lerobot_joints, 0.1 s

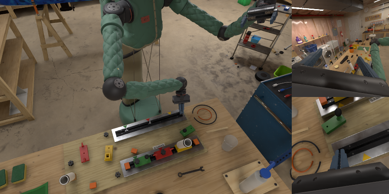R joints 78 40 -114 117 -143 83 125, 679 -177 62, 44 -28 -85, -54 -84 0, 4. L joints 57 29 -23 106 -83 59 -45, 813 69 681, 26 -96 -7, -88 -21 -42, 110. Torso joints 889. Base. Camera 1075 -865 1124, -48 43 -76, 67 74 -1
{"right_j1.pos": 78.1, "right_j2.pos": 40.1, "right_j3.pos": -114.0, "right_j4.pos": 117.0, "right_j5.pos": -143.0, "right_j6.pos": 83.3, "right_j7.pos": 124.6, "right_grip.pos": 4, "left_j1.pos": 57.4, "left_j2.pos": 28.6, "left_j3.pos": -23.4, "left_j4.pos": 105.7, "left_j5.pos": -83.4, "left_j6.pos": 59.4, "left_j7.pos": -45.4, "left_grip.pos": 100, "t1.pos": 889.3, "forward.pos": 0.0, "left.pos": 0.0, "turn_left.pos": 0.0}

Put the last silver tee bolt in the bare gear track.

{"right_j1.pos": 77.9, "right_j2.pos": 41.4, "right_j3.pos": -114.3, "right_j4.pos": 117.6, "right_j5.pos": -143.8, "right_j6.pos": 82.9, "right_j7.pos": 124.4, "right_grip.pos": 0, "left_j1.pos": 57.4, "left_j2.pos": 28.6, "left_j3.pos": -23.5, "left_j4.pos": 105.7, "left_j5.pos": -83.4, "left_j6.pos": 59.4, "left_j7.pos": -45.5, "left_grip.pos": 100, "t1.pos": 889.2, "forward.pos": 0.0, "left.pos": 0.0, "turn_left.pos": 0.0}
